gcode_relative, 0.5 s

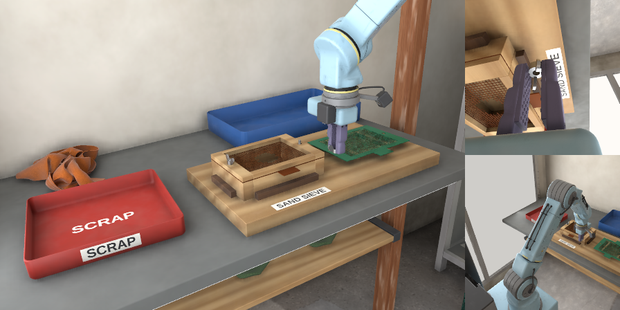R 561 24 912, 0 0 -100, -100 4 0, 12. Camera 3 541 1230, 82 -41 -40, -48 -88 -7

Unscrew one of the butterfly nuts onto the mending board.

G91 G1 X-3.3 Y-0.4 Z-60.4 A0.0 B0.0 C0.0 S0.3
